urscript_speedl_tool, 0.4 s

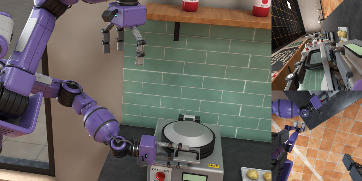R -16 367 1038, 0 100 0, 58 0 -81, 128. L 211 779 1134, 99 -1 -16, 1 100 0, 46. Camera 973, 2 42 91, 100 -4 0

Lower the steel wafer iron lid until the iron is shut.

speedl(in_tool([0.000, 0.000, 0.000, 0.00, 0.00, 0.00]), a=5) # right
rq_move(0) # right
speedl(in_tool([-0.003, -0.026, -0.001, 0.00, 0.00, -0.07]), a=5) # left
rq_move(116) # left
